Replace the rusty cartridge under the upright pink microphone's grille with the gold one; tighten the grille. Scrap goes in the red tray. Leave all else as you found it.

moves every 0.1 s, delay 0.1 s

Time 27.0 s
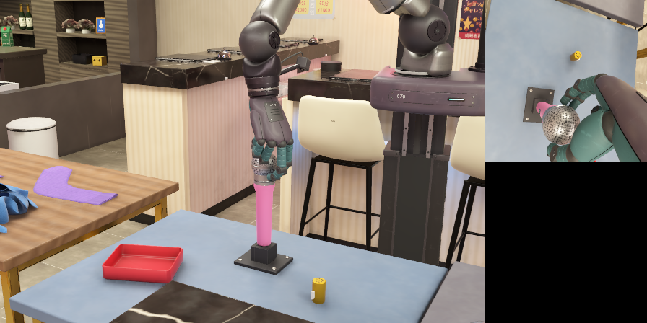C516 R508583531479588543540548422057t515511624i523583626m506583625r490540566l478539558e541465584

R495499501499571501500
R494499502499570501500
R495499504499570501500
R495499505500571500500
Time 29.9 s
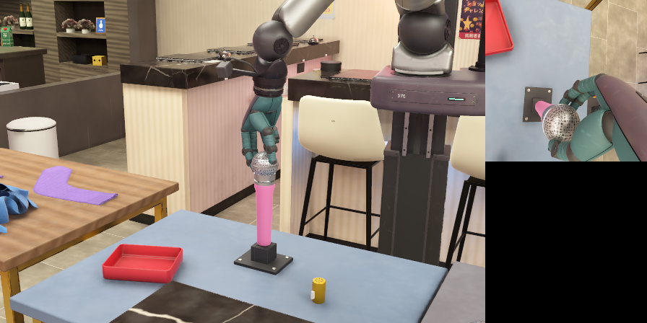C516 R508583533524588460455547576046t516517624i524578625m506577625r490540564l479539557e571461550

R497499498500454500500m500490498r500500497
R497499496500442501500t500517497r500500497l501501498
R497499495500434501500r500500497l500500498
R499499495499430500500
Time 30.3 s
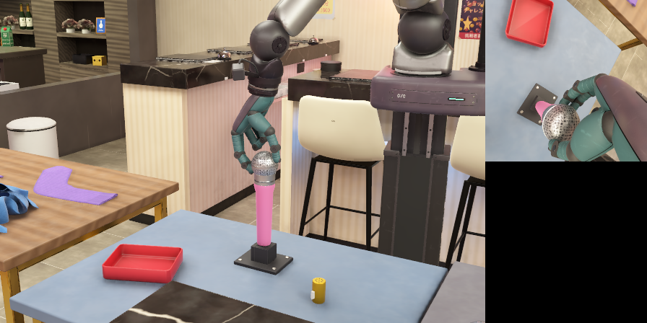C516 R508583532542588479421547540045t516517624i524577626m506577625r490540561l479540555e566460555

R500499494500429500500m500491498r500501497l500500498
R501499494499429500500
R503499494499429500500
R504499496499429500500r499501498l500501499
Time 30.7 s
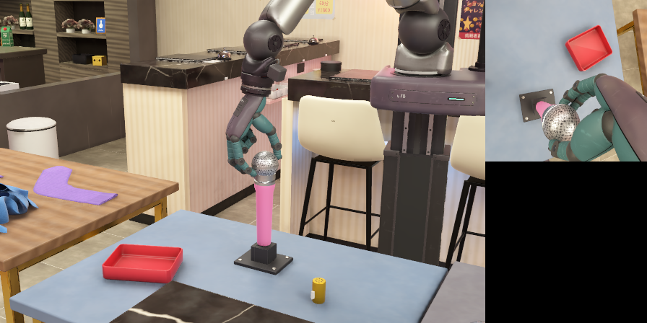C516 R507583532544588518418547467045t515517624i524577626m506577625r490541558l479540552e557459565

R505499496500429500500
R506499497500429500500
R507499498499429500500r500502499l500501499
R508499500499429500500
